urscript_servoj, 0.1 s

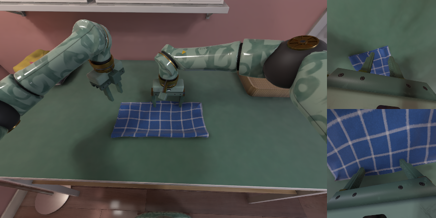R joints 104 6 -111 70 -105 85 -142, 558 -18 14, 0 0 -100, 0 100 0, 99. L joints 78 32 -59 92 122 -138 -17, 550 186 85, 1 0 -100, 86 -50 1, 40. Torso joints 251. Base. Head 0 52. Camera 179 0 459, 62 0 -78, 0 -100 0
servoj([1.8088, 0.1057, -1.9351, 1.2284, -1.8371, 1.4778, -2.4756]) # right
rq_move(25) # right
servoj([1.3665, 0.5571, -1.0245, 1.6064, 2.1257, -2.4041, -0.2916]) # left
rq_move(162) # left
set_torso([0.251])
set_base([0.000, 0.000, 0.0000])
set_head([-0.0009, 0.9012])

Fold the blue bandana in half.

servoj([1.8246, 0.1126, -1.9314, 1.2403, -1.8319, 1.4890, -2.4782]) # right
rq_move(29) # right
servoj([1.3430, 0.5426, -0.9875, 1.5995, 2.1278, -2.4445, -0.3600]) # left
